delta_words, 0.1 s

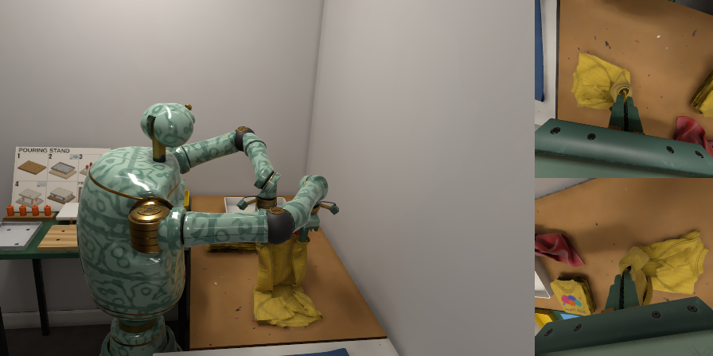R 165 674 1290, -6 97 24, 24 24 -94, 3. L 33 677 1258, 0 100 -7, -21 7 97, 4. Base. Camera 878, 2 34 94, 100 -7 0

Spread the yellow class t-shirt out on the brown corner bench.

R right 3 up 1 near 27 cw 2 close 3 L right 2 up 1 near 22 cw 2 close 4 B501504520
